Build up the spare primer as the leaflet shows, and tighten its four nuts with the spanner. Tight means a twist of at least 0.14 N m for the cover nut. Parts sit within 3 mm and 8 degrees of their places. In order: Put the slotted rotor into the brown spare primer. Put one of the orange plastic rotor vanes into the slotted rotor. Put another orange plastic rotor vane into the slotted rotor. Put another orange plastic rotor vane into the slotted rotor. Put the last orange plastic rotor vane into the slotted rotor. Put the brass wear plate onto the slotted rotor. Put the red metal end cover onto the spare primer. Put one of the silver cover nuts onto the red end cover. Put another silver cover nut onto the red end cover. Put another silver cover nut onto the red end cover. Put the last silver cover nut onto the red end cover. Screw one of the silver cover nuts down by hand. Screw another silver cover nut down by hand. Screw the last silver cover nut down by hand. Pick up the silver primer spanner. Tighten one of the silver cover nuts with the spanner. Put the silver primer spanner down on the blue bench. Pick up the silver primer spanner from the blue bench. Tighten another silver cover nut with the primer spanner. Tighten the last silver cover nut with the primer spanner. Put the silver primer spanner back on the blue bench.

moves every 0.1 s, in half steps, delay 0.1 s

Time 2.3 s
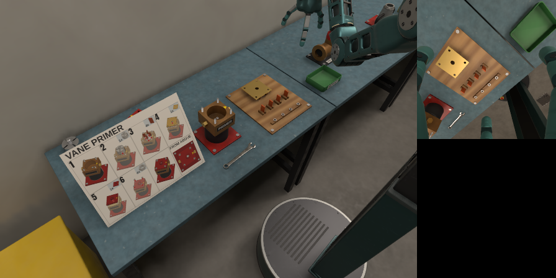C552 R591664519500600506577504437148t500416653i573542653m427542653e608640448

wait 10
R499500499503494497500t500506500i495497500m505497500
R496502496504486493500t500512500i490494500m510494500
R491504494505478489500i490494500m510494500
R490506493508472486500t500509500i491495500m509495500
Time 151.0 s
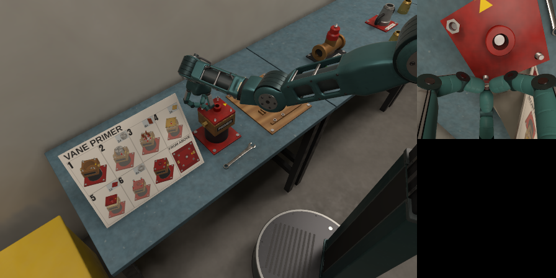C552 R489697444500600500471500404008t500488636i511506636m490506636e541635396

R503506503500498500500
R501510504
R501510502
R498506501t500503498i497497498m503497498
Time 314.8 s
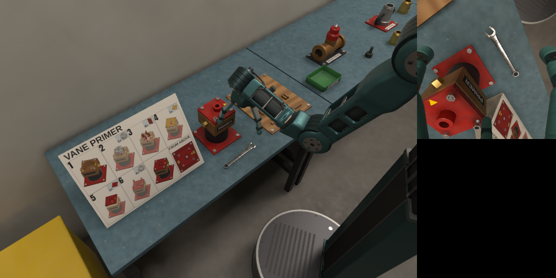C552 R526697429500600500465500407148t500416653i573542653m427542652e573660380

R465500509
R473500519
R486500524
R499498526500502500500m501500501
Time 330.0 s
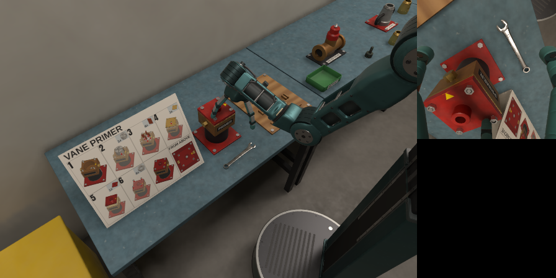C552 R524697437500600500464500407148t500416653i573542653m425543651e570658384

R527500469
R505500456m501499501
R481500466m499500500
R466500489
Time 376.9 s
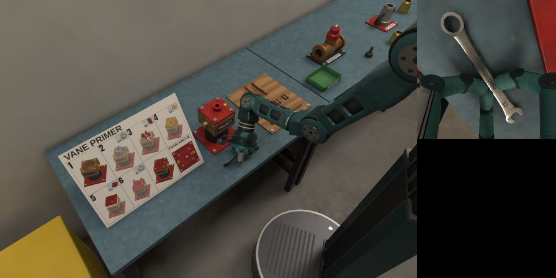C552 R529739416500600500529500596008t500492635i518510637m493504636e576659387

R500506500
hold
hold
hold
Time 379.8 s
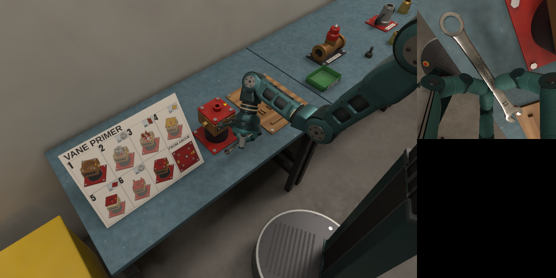C552 R529714416500600500529500596008t500492635i518510637m493504636e579654385

R500496500
hold
hold
hold
B499500498
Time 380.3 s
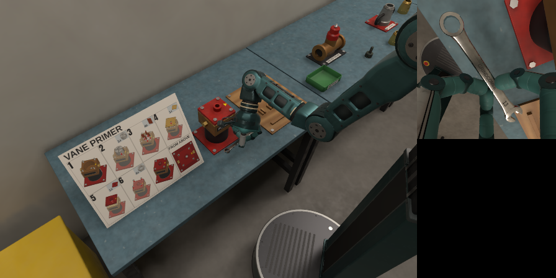C552 R529714416500600500529500596008t500492635i518510637m493504636e579654385

B495500490
B490500477
B483501462
B478501450
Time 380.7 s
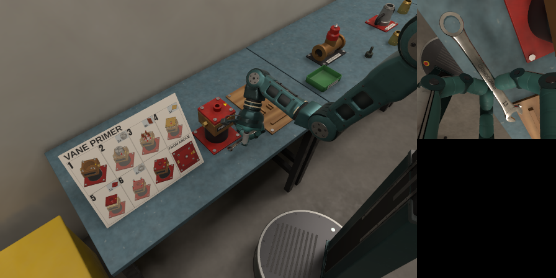C552 R536714420500600500535500594008t500492635i518510637m493504636e585654386

R507498501 B473501441
B470502434
R502498499 B467502427
B466502425
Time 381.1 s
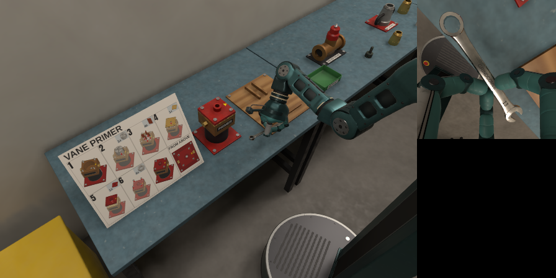C552 R562714429500600500553500585008t500492635i518510637m493504636e602654386

B465502424
B467502426
B469502431
B472502439
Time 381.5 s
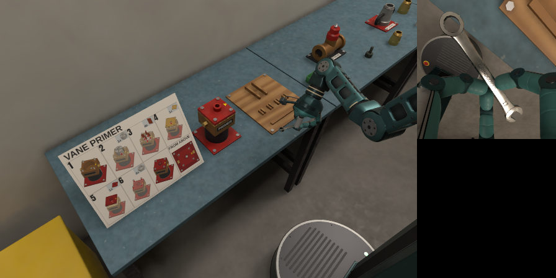C552 R595714433500600500572500570008t500492635i518510637m493504636e622654382

B477502449
B482501462
B488501475
B494501488
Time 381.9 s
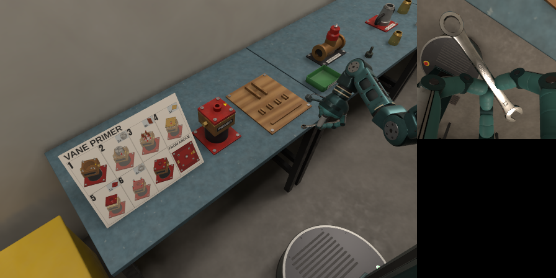C552 R609714432500600500578500562008t500492635i518510637m493504636e632654378

R494500501 B503501492
B514500484
R498502503 B527500466
B539499450
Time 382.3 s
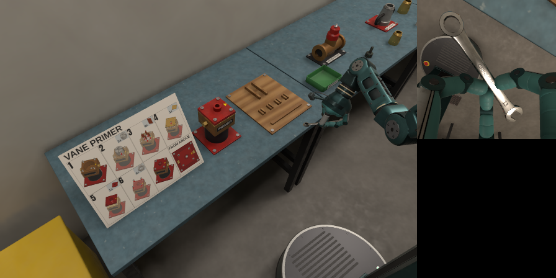C552 R611713437500600501581500558008t500492635i518510637m493504636e632654383

R499504509 B548498439
B554497430
B557496427
B557496427
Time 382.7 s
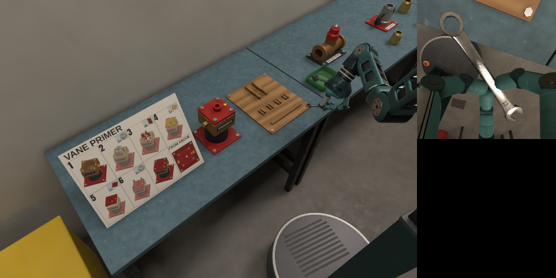C552 R622714467500600500592500539008t500492635i518510637m493504636e631654405

B555496431
R503498497 B550497438
B542497448
B531498461
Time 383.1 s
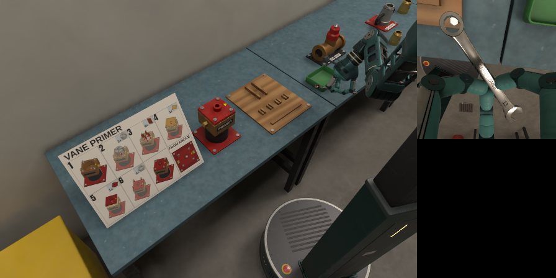C552 R635714485500600500597500523008t500492635i518510637m493504636e634654426

R499498496 B518499478
hold
hold
hold
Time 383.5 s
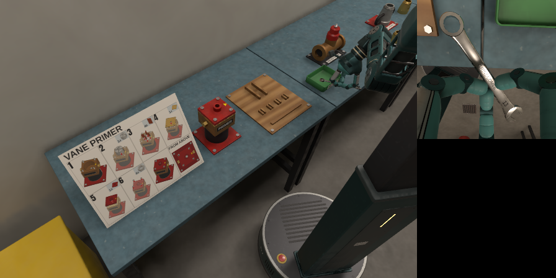C552 R638714489500600500598500520008t500492635i518510637m493504636e635653430

hold
hold
hold
R500500502
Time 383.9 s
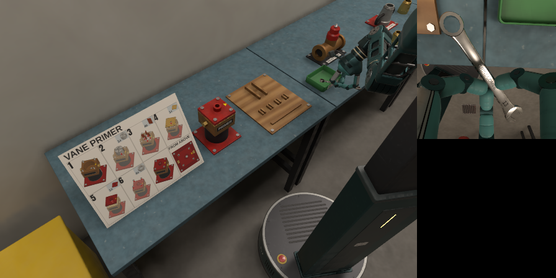C552 R638714489500600500598500520008t500492635i518510637m493504636e635654430

hold
hold
hold
R480496495504494501500
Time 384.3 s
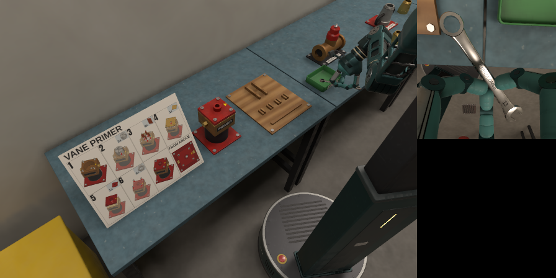C552 R638714489500600500598500520008t500492635i518510637m493504636e635654430

R457492488508488499500
R430488478514482500500
R410482469520478501500
R400480465522474503500
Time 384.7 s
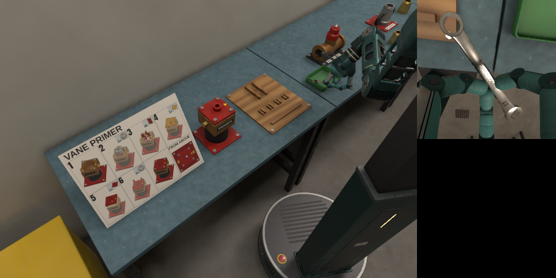C552 R624711485499599510595497532008t500492635i518510637m493504636e629657420

R398480465521474505500
R397480469519474507500
R399480469517472509500
R400480467515472510500
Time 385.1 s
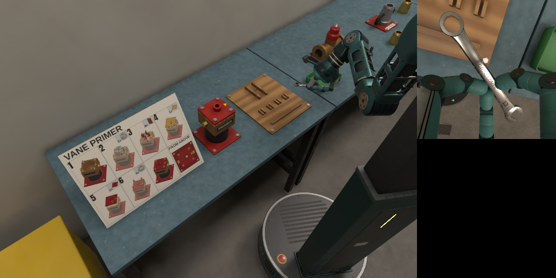C552 R602707478492597524587495549008t500492635i518510637m493504636e625658408

R400482463515472510500
R401480459513472510500
R403480458510472512500
R405480456508472511500
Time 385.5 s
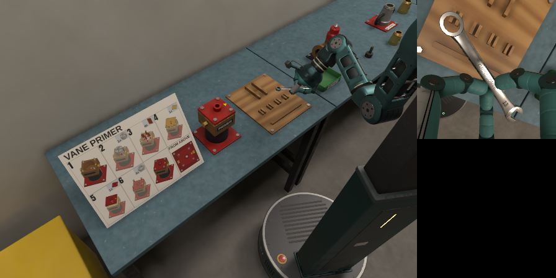C552 R580702470480593530575495566008t500492635i518510637m493504636e626658403

R405480456506472511500
R406480454505472509500
R408480450503474508500
R409480446501474506500
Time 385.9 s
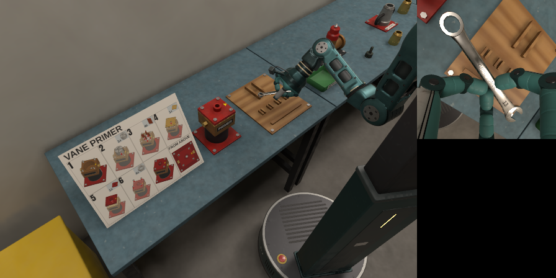C552 R557698458467590528559496581008t500492635i518510637m493504636e625658404

R409478444499472504500
R411478443500472502500
R414480439498472502500
R414480437498472500500
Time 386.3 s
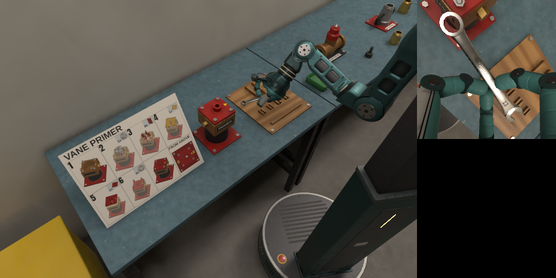C552 R540694446462590522543496590008t500492635i518510637m493504636e619658409

R416480435498472498500
R417478431497472495500
R419478430497474495500
R421478428499474494500
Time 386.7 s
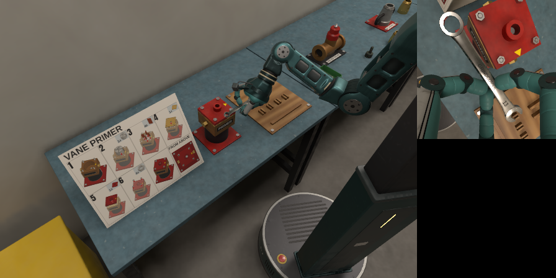C552 R522689431461591513524496597008t500492635i518510637m493504636e605655413

R424480426499472492500
R421478428497472492500
R421482428497474490500
R429496433499474490500
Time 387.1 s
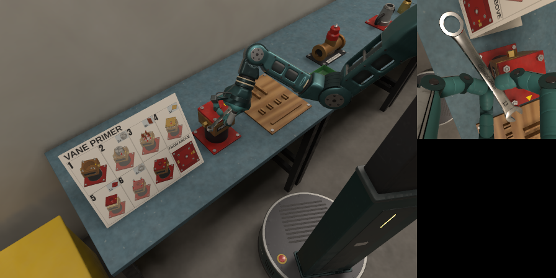C552 R505685415467594505504496600008t500492635i518510637m493504636e587648413

R440512443499476492500
R464526467499482494500
R488530488499490496500
R500520500
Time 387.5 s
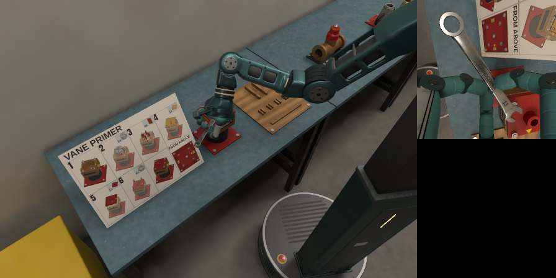C552 R497691407472596501490497599007t500492635i518510637m493504636e576642412

hold
R502500500
hold
hold
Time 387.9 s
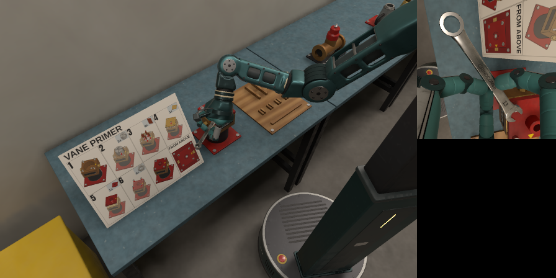C552 R497691407471596500490497599007t500492635i518510637m493504636e576642412

hold
R499514506
R501528510
R501526508
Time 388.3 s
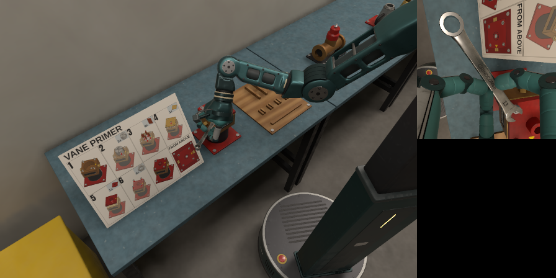C552 R497694408471596500490497599007t500492635i518510637m493504636e576642413

R499518504
hold
R500502500
hold
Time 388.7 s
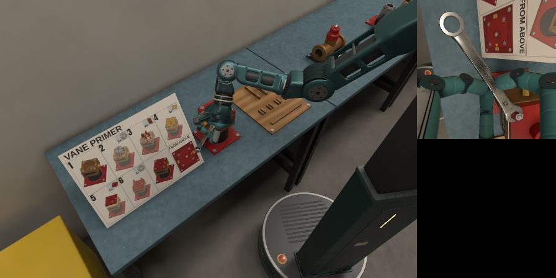C552 R497697408471596500490497599007t500492635i518510637m493504636e576642413

hold
R503502496500498500500
R503508494
R502510498
R501508504
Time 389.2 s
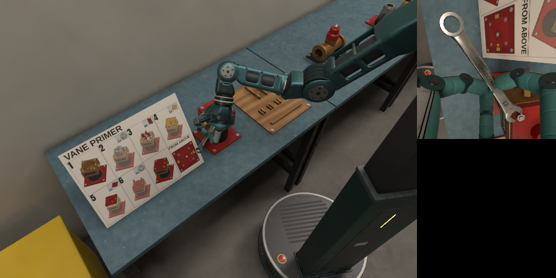C552 R497698408471596500489497599007t500492635i518510637m493504636e576642412

R501504508
R501500508
R501498508
R501500506
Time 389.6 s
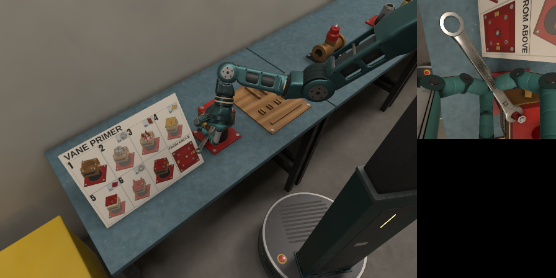C552 R497699409471596500489497599007t500492635i518510637m493504636e576642413

R503500508
R501500510
R501500510
R501498510
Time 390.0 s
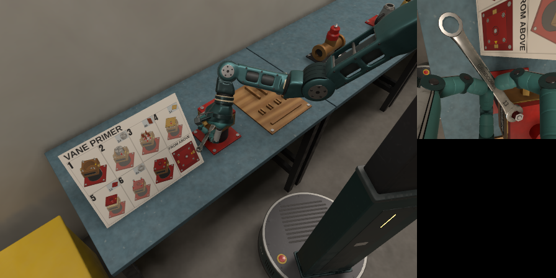C552 R497699411471596500489497599007t500492635i518510637m493504636e576642414

R503500508
R501500506
R495500503500508500500
R491498505500516500500
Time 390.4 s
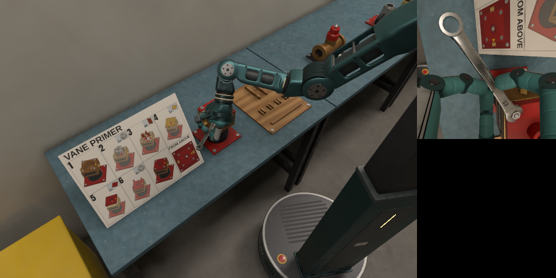C552 R497699412471596500490497599007t500492635i518510637m493504636e576642414

R493498503
R498500500500504500500
R500500500
hold
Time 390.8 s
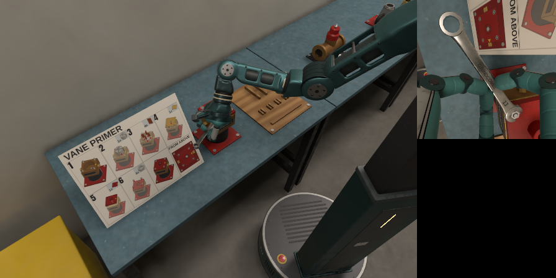C552 R496699413472596502497497600007t500492635i518510637m493504636e576642414

R498500500500502500500
R492500503502516502500
R483500506501530504500
R480500509502536502500
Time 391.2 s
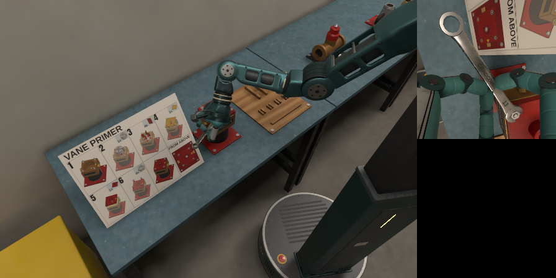C552 R495699413471596505505496600007t500492635i518510637m493504636e577642413

R478500509502536502500
R480500511500536502500
R482498514500536500500
R482498516500538500500
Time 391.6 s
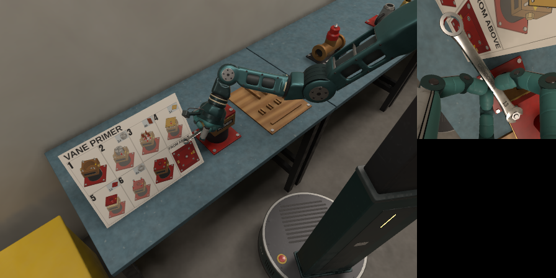C552 R490699416473595513532496595007t500492635i518510637m493504636e576642412

R484498514500538500500
R486500516500536502500
R486500516500532502500
R490498511500520500500
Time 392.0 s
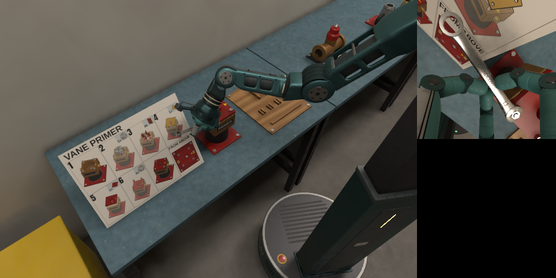C552 R487699420478595520559496581007t500492635i518510637m493504636e575641411

R497498504502508500500
hold
hold
R503500496500494500500
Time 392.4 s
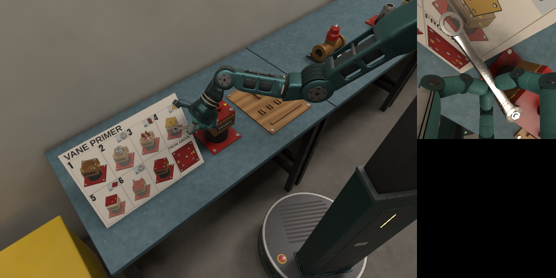C552 R486699420479595522562495579007t500492635i518510637m493504636e575641411

R505500495500488500500
hold
R500500498
R496498497
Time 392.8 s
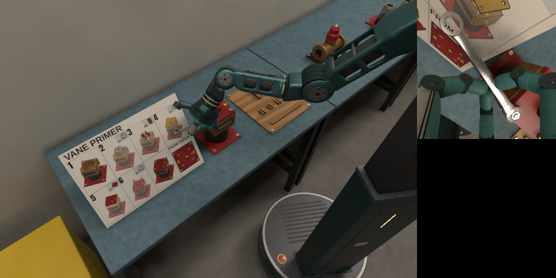C552 R487699419478595521557495582007t500492635i518510637m493504636e575641411

R495498495
R493500493
R493500491
R491498491
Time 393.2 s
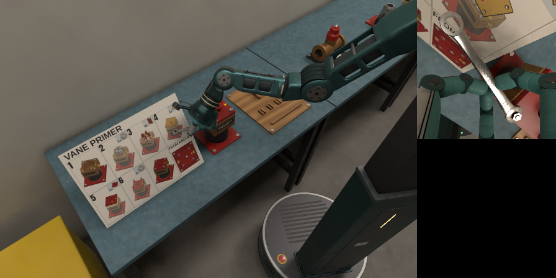C552 R485699418478595521557495582007t500492635i518510637m493504636e574640411

R491498491
R492500489
R491500491
hold
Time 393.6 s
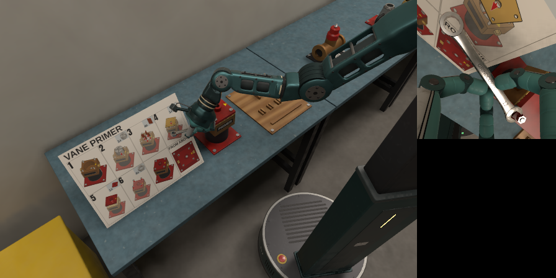C552 R484699416478595521557495582007t500492635i518510637m493504636e572639410

R498500498
hold
hold
R505484497
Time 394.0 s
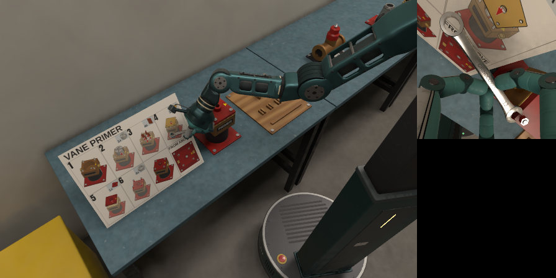C552 R483699416478595521557495582007t500492635i518510637m493504636e571639410

R509470493500498500500
R513462492500492498500
R517458496503486496500
R521460507505478495500
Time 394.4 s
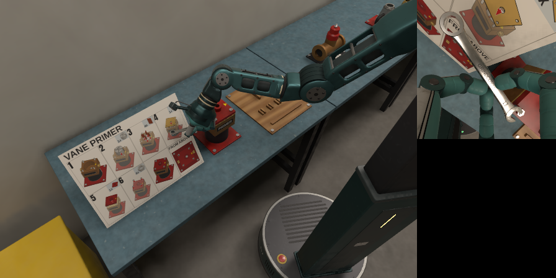C552 R485691414477595520553494585007t500492635i518510637m493504636e573640409

R523466520507470493500
R519474533507464491500
R512480546509464493500
R508486556511464495500
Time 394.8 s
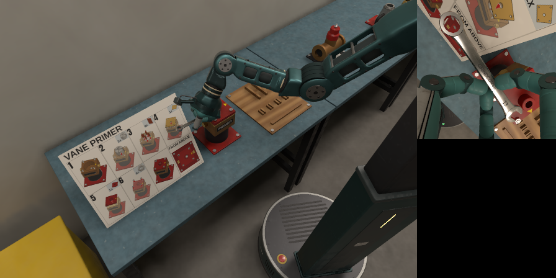C552 R489686419477595520533488594007t500492635i518510637m493504636e572639413

R509488562510464497500
R510490568510464497500
R510490574512464498500
R513494579512464500500
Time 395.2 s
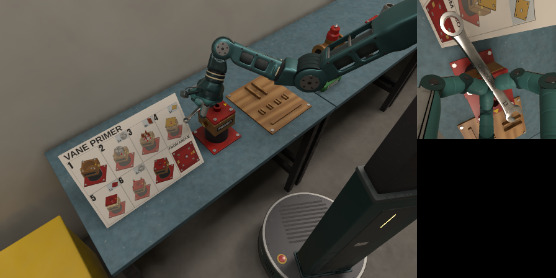C552 R491683435473594521503479598007t500492635i518510637m493504636e570635421

R514496583512466500500
R520498588512466500500
R523498590514464502500
R529502593512464502500
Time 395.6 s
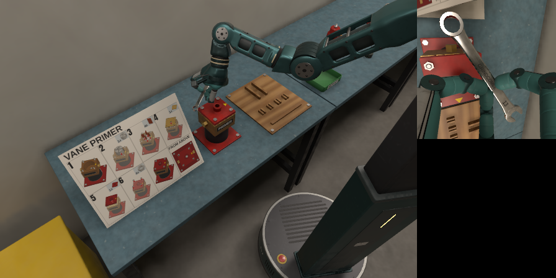C552 R494683452467592522481471594007t500492635i518510637m493504636e570632430

R535506594512464500500
R541508595512464500500
R547510592510464497500
R554510591510464497500
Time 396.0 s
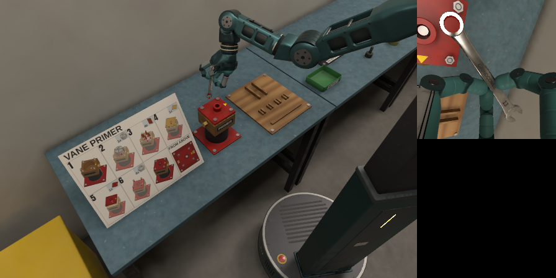C552 R502684472461590520457463582007t500492635i518510637m493504636e572628440

R562512586510462497500
R567514580508462497500
R572514575507462497500
R577516568507464495500
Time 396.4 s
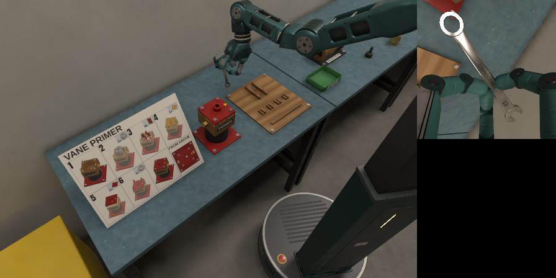C552 R516687490458590514435460565007t500492635i518510637m493504636e578626450

R580516562505464495500
R581516556503462492500
R584514550503462492500
R585516543503462492500
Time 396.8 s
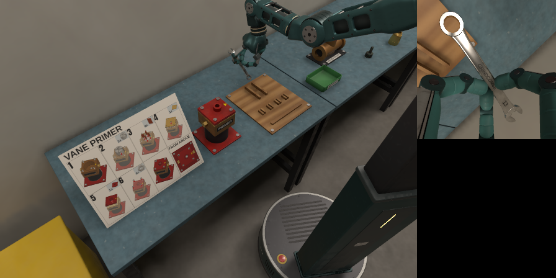C552 R533691503459591505418461543007t500492635i518510637m493504636e584624458

R586516537501464492500
R586514533499464490500
R587510529499464490500
R585510524497462490500
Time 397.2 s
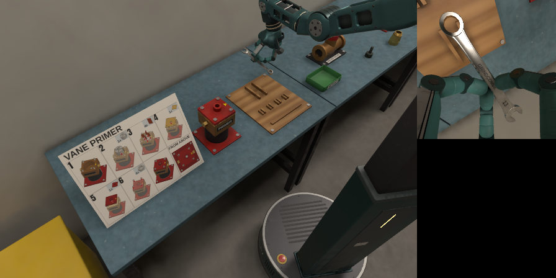C552 R552694511465594494408467519007t500492635i518510637m493504636e591624462

R584510520497462490500
R582506520497464490500
R583506516495464489500
R583504516495464489500
